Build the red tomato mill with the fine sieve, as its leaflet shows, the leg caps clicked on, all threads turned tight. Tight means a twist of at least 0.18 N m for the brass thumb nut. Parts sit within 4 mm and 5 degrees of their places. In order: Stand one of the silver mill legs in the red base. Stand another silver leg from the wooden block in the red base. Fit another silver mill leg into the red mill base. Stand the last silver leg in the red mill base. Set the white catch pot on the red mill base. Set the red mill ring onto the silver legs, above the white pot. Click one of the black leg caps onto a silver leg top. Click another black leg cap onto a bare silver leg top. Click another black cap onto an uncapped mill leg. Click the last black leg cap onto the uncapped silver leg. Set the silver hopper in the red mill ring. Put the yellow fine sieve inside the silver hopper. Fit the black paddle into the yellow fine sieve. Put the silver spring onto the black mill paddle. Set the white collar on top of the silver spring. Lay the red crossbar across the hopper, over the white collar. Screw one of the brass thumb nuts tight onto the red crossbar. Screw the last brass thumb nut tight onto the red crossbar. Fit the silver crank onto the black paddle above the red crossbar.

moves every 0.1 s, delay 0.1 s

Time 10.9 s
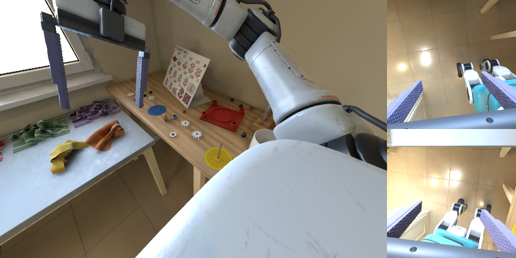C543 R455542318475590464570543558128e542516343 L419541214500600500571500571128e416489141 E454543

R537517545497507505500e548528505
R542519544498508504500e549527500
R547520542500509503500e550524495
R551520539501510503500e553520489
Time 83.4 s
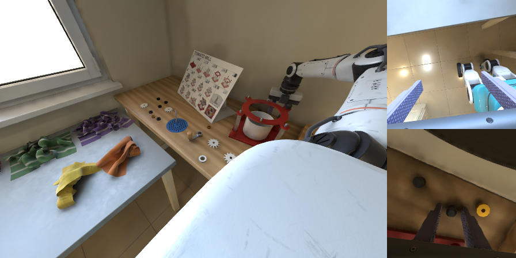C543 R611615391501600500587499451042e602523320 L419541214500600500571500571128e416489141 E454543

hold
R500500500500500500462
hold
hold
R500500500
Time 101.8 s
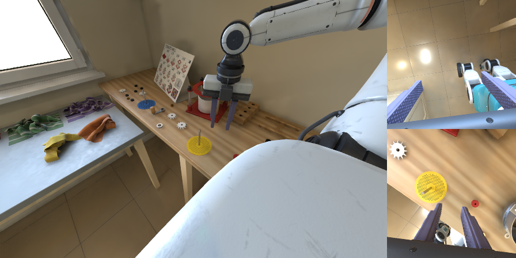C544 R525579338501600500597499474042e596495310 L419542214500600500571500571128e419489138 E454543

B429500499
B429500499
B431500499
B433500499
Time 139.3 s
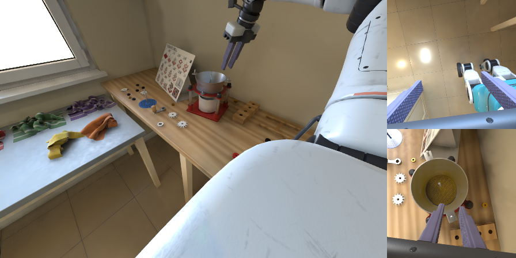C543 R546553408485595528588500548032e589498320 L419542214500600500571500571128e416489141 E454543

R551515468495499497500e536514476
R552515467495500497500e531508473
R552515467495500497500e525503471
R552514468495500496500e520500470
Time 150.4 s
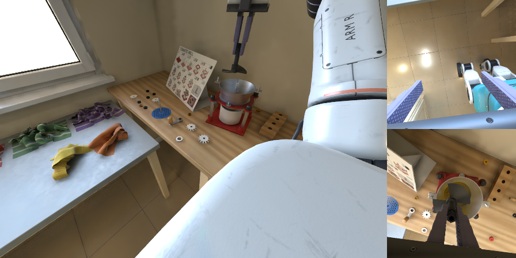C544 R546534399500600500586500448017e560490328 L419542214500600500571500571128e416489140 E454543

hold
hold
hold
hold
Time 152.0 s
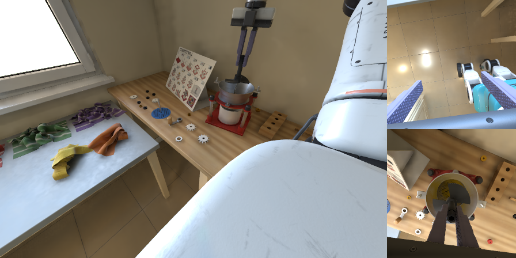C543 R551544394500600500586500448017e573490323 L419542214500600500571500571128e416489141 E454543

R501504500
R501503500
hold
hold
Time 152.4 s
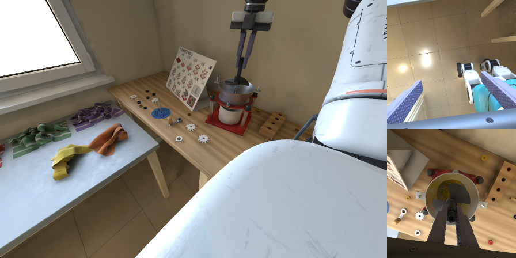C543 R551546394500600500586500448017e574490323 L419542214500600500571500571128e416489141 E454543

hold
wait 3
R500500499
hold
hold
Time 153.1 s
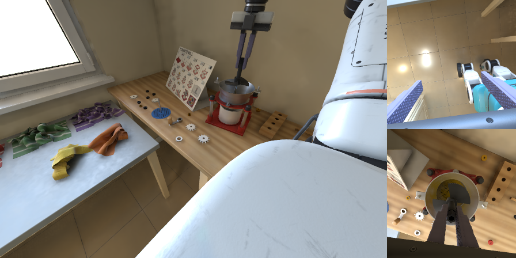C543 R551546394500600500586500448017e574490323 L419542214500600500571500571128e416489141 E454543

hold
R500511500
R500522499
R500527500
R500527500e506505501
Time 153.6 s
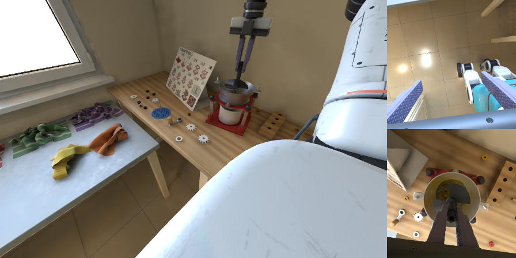C543 R551552393500600500586500448017e577493324 L419542214500600500571500571128e416489141 E454543

R500527500
R500525500
R501522500
R501519499
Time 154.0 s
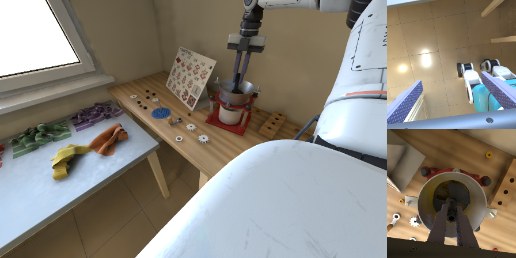C543 R551564393500600500586500448017e580495324 L419542214500600500571500571128e416489141 E454543

R500513500
R500507500
R500503500
hold
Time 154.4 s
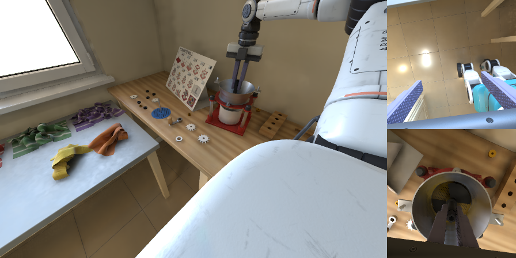C543 R551569393500600500585500448017e581497325 L419542214500600500571500571128e416489141 E454543

hold
R500501500500500500521
hold
hold
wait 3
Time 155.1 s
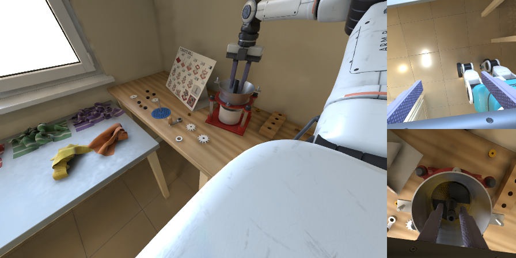C543 R551569393500600500585500448038e581497325 L419542214500600500571500571128e416489141 E454543

R500497500
R500484500
R499471499
R496464492
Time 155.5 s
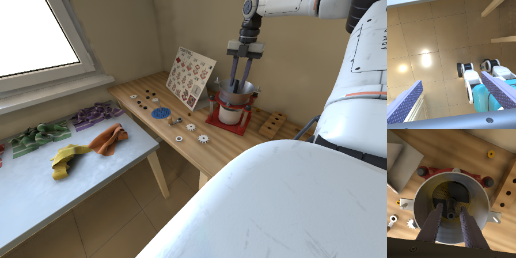C544 R551563393500600500586500448038e580495324 L419542214500600500571500571128e416489141 E454543

R492467482500500499503
R485486467e509484480
R479506454500499500500e518488476
R476516448e520493477
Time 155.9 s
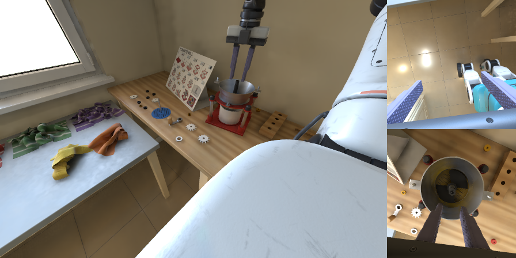C543 R544556380501600501586500449041e584489316 L419542214500600500571500571128e416489141 E454543

R476518447e515494480
R476518447e511493482
R476518447e508495486
R476519447e510504494
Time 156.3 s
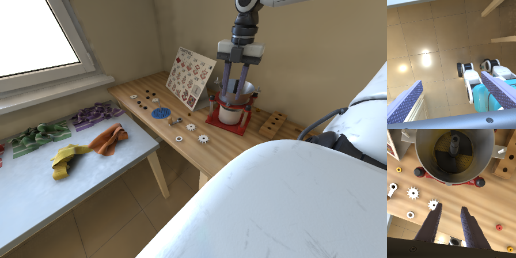C543 R534564356501600501586500449041e589486307 L419542214500600500571500571128e416489141 E454543

R476521450499499501503e507505498
R480527459e500502502
R485533469
R491533482
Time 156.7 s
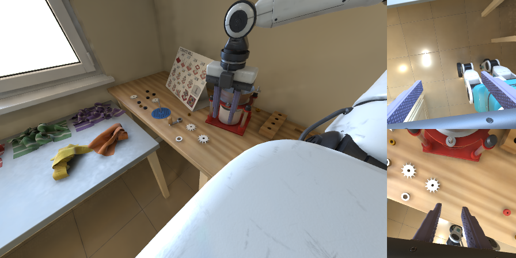C543 R525576338501600501586500450044e590487307 L419542214500600500571500571128e416489141 E454543

R496527492
R499516497499499500500
hold
hold
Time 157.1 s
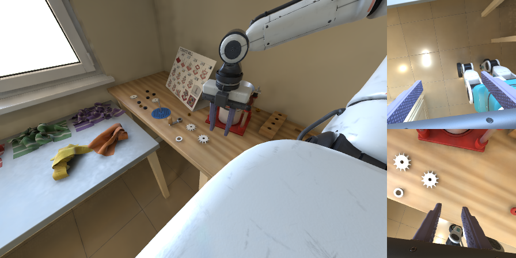C543 R524583336501600500587499450044e588488310 L419542214500600500571500571128e416489141 E454543

hold
B499500500
B496500500
B490500500
B483500500
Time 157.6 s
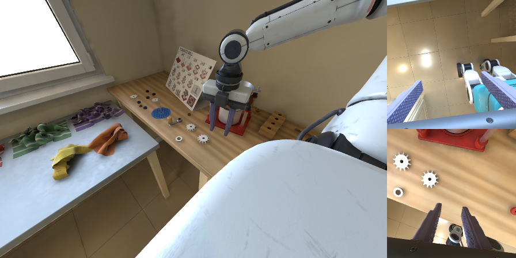C544 R524583336501600500587499450044e589488309 L419542214500600500571500571128e417489140 E454543

B476500501
B470500501
B463500501
B457500500
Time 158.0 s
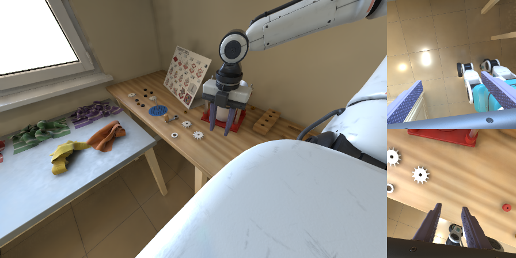C544 R524583336501600500587499450044e590488309 L419542214500600500571500571128e418489139 E454543

B452500501
B447500501
B443500501
B439500501
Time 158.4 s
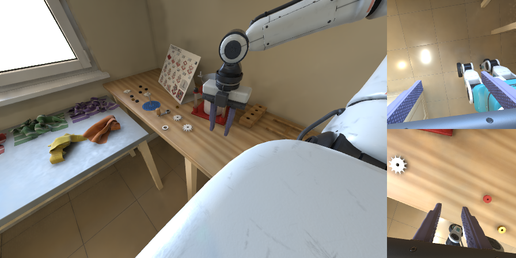C544 R524583336501600500587499450044e591488308 L419542214500600500571500571128e419489138 E454543

B436500501
B433500501
B431500501
B430500501
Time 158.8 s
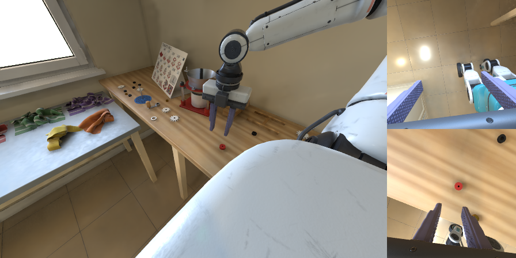C544 R524583336501600500587499450044e591488308 L419542214500600500571500571128e419489138 E454543

B430500502
B430500502
B431500501
B432500501
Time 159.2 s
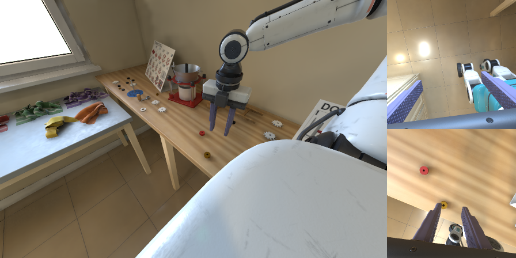C543 R524583336501600500587500450044e591488308 L419542214500600500571500571128e419489138 E454543

B434499501
B437499501
B441500501
B445500501
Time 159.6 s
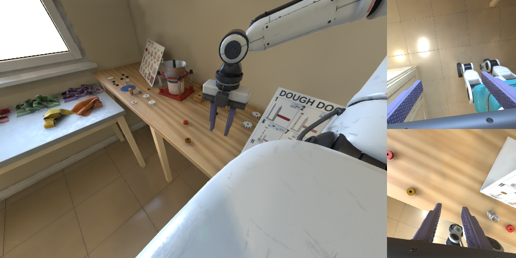C543 R524583336500600500587500450044e591488308 L419542214500600500571500571128e418489138 E454543

B450500501
B455500501
B460500501
B466500501
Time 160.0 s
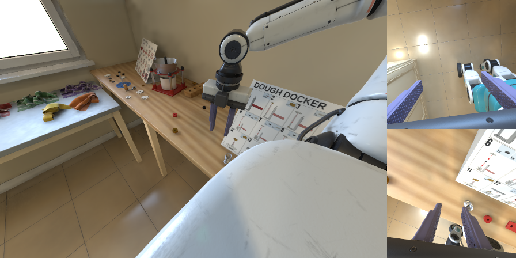C543 R524583336500600500587500450044e590488309 L419542214500600500571500571128e417489139 E454543

B473500500
B480500500
B487500500
B493500500
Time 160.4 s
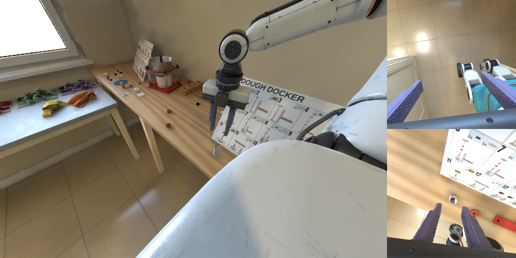C543 R524583336500600500587500450044e589488310 L419542214500600500571500571128e416489140 E454543

hold
hold
hold
hold
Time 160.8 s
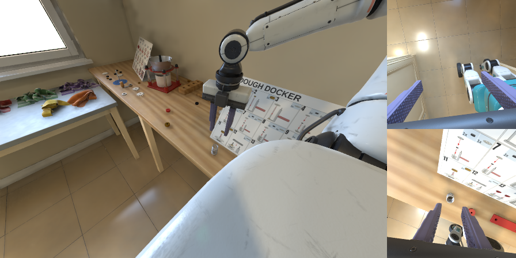C543 R524583336501600500587500450044e589488310 L419542214500600500571500571128e416489140 E454543

hold
R499516500
R498531501500501500500
R498534501500502500500
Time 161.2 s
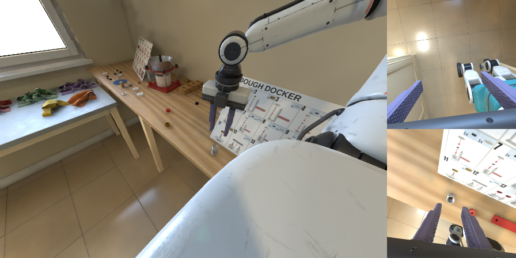C543 R524588336501600500587499450044e587489314 L419542214500600500571500571128e416489141 E454543

R499529500
R500517499
R500505500
hold
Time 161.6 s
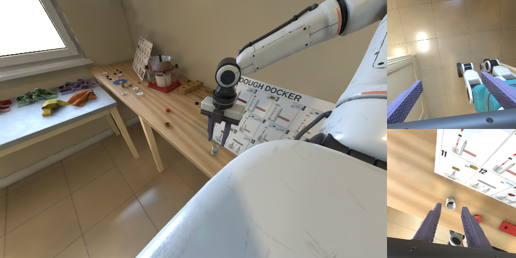C543 R523598336501600500586499449044e584491318 L419542214500600500571500571128e416489141 E454543

hold
hold
hold
R500500501
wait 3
R500511500
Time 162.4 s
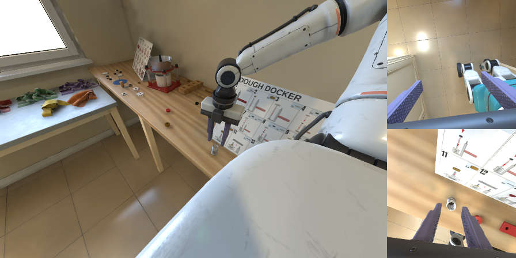C543 R523598337501600500586500449044e584491318 L419542214500600500571500571128e416489141 E454543

R500522500
R500525500
R500522500500501501500
R500517500
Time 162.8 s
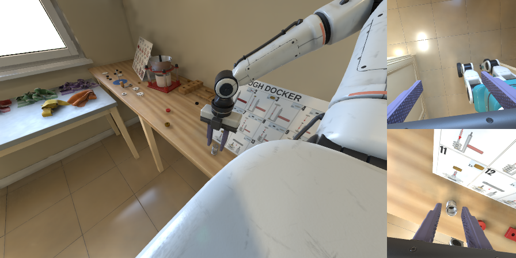C543 R523608337500600500586500448044e581495323 L419542214500600500571500571128e416489140 E454543

R500511499e494502505
R500505500
hold
R500500500
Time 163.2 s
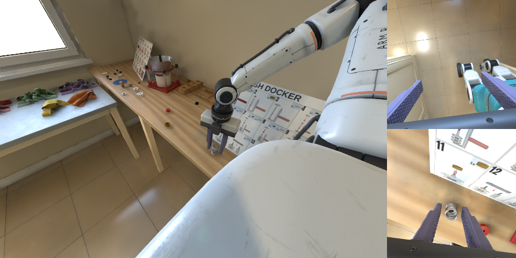C543 R523611336500600500586500448044e580495324 L419542214500600500571500571128e416489141 E454543

R500500500500500500495
hold
hold
R500500500500500500495
hold
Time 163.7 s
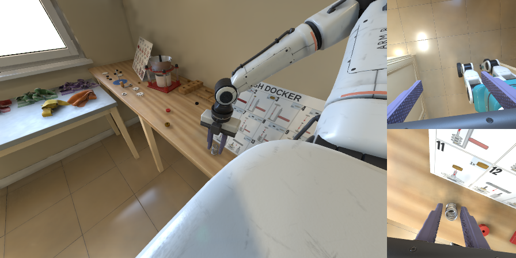C543 R523611336500600500586500448034e580495324 L419542214500600500571500571128e416489141 E454543

R500500500500500500495
hold
R500500500500500500495
hold
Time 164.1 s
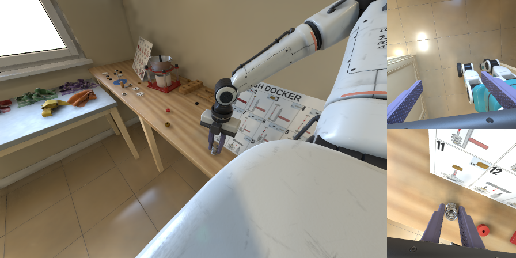C543 R523611336500600500586500448025e580495324 L419542214500600500571500571128e416489141 E454543

R500500500500500500495
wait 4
R500487500
R500473500
R500460499
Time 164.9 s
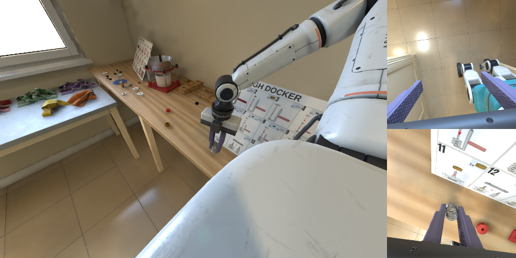C544 R523605337500600500586500448025e582493321 L419542214500600500571500571128e416489140 E454543

R500451500
R500444500
R500440500
R501439501
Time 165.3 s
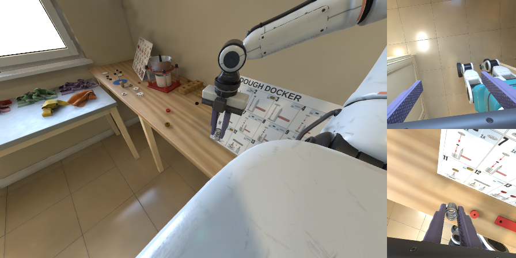C543 R523581337499600500586501448025e589488310 L419542214500600500571500571128e416489141 E454543

R502439503e507494484
R506441511500501499500e507500492
R512444521
R519453532
